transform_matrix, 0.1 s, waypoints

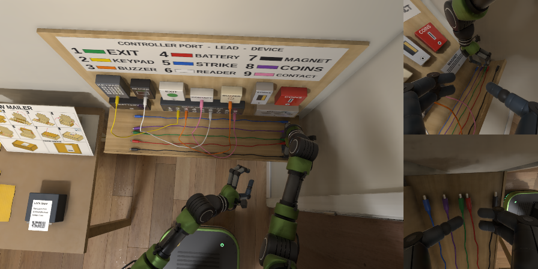R 650 -346 48, 0 0 -100, -100 -5 0, 22, tips 0 -20 129, 12 19 131, -12 19 130. L 498 -186 173, 75 -63 -21, -56 -44 -70, 48, tips 0 33 129, 12 -32 131, -12 -32 131. Base. Camera 394 -37 1268, 22 3 -98, 5 -100 -2
right matrix: 0.051 -0.999 -0.005 0.650 -0.999 -0.051 0.002 -0.346 -0.002 0.005 -1.000 0.048; gripper: 0.022; thumb: 0.000 -0.020 0.129; index: 0.012 0.019 0.131; middle: -0.012 0.019 0.130
left matrix: -0.348 -0.563 0.750 0.498 -0.640 -0.442 -0.629 -0.186 0.685 -0.698 -0.206 0.173; gripper: 0.048; thumb: 0.000 0.033 0.129; index: 0.012 -0.032 0.131; middle: -0.012 -0.032 0.131
base: 0.000 0.000 0.000

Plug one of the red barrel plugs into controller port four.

right matrix: 0.112 -0.994 0.000 0.650 -0.994 -0.112 0.003 -0.349 -0.003 0.000 -1.000 0.020; gripper: 0.023; middle: -0.012 0.020 0.130
left matrix: -0.348 -0.563 0.750 0.499 -0.640 -0.442 -0.629 -0.187 0.685 -0.698 -0.207 0.172; gripper: 0.047
base: 0.001 0.000 0.000
